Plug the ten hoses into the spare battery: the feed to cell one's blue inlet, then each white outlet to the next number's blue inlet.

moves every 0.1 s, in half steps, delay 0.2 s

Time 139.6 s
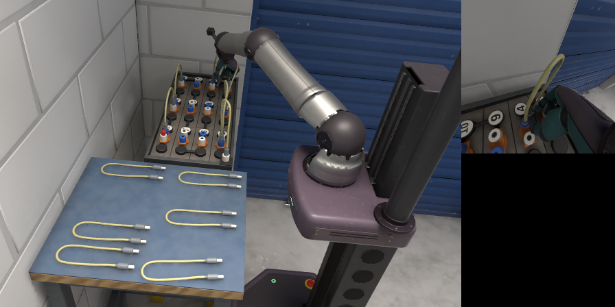C538 R500683618462590519570515570013t515528624i515566625m506545576r490541567l479539559e528603508

hold
hold
R513506512493490502500
R510498510495496504500m500499500r499505506
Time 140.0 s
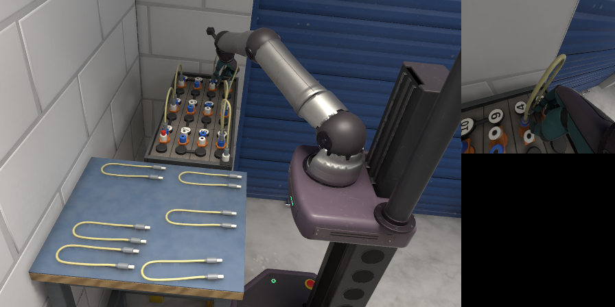C538 R500683617462591517569516571013t515528624i515566625m506546576r490541568l479539559e528604509

R507492508498500503500
R504486505499502502500m500499499
R500482503500504500500
R498480499502508501500m500499498
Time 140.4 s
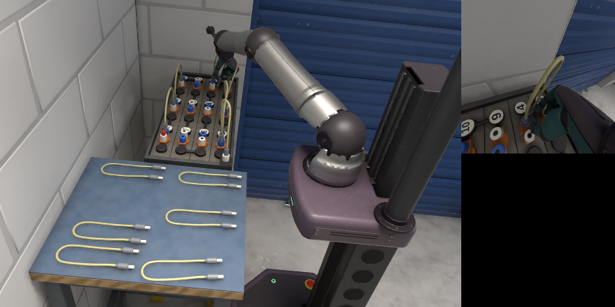C538 R499683617462591517570516569012t515528624i515566625m506545577r490542568l479539559e528603508

R494480495504516501500r499503504
R491480488508524499500m501498498r499502503
R486480482511532498500r499501502
R481480476515536496500r500500501
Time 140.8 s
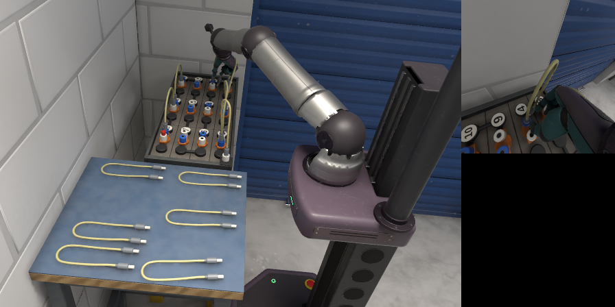C538 R498680617463590522575515565012t515528624i515566625m506544575r489544571l479539559e525602506

R479486474518536499500r500499499
R479494474522530501500r500497497
R484500478520522503500m499500500r501497496
R490502483518516503500
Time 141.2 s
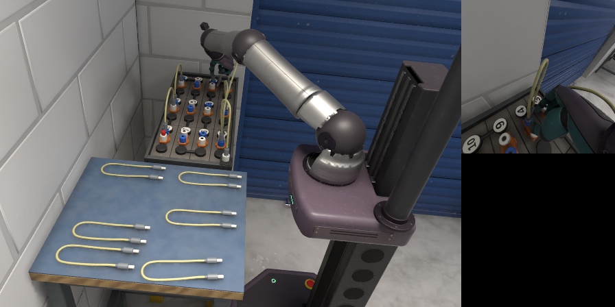C538 R496677614470588536587509549011t515528624i515566625m507543574r489544572l479539559e518603501

R496502489m499501500r501499498
Rr500499498
hold
hold
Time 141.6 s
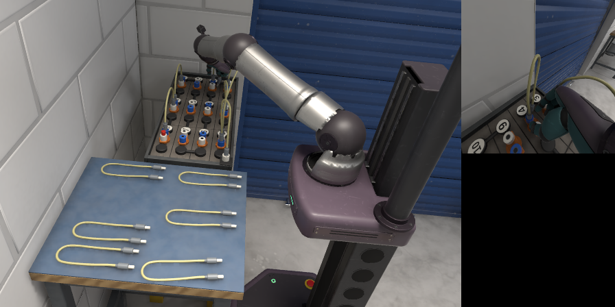C538 R494677612472584546590507542011t515528624i515566625m506543574r490541568l479539559e512604496

Rr500500499
hold
Rt500501500i500499500
R501488496t501503499i501496499r500500499
R502474494497500498500t500500501i500499500
R504450491491496496500t501504499i501495499
R507428490486494495500t501511497i501489497m500500497r500500497l501501498
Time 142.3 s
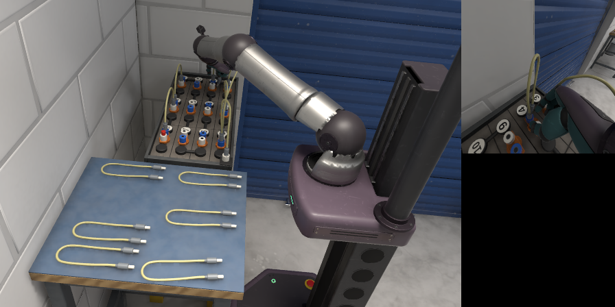C538 R494677612472584547590506542010t515529624i515565625m506544574r490541566l479539559e512604495

R516410492482490494500t500499500i500501500m500500501r500499500l501500500
R520402493479486492500r500500501l500500501
R528404496478484493500i499507502m500500502
R533416500479480494500i499503501
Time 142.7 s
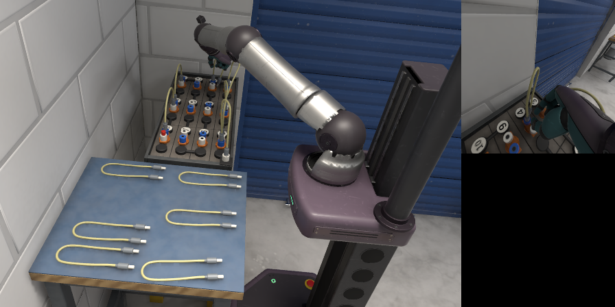C538 R495667611473588540589507545003t515534623i516560624m506544573r490540565l479539559e514598495

R536430505481478498500
R538444509483476500500
R545454514485470504500
R551462519485464506500
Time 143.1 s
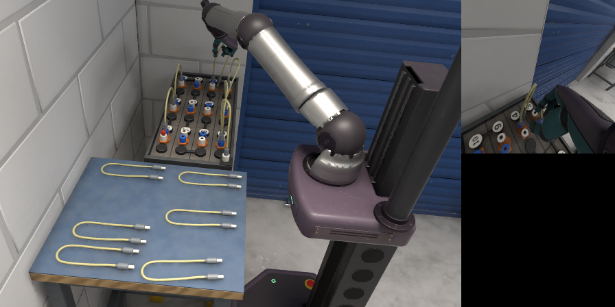C538 R499655611473592527585510553010t515529624i515565625m506544575r490541566l478539560e520590497

R558474526489454512500
R566486532491446516500
R568502536496438519500
R565514540499436522500
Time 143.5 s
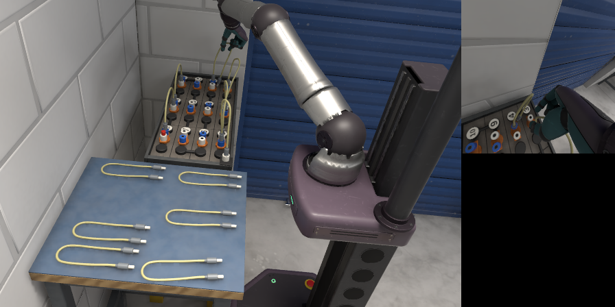C538 R506650613465593514572517567010t515529624i515565625m506544575r490541566l478539560e530585501

R555530539504434521500
R544544538507436520500
R527558533511440518500
R515566529514446518500
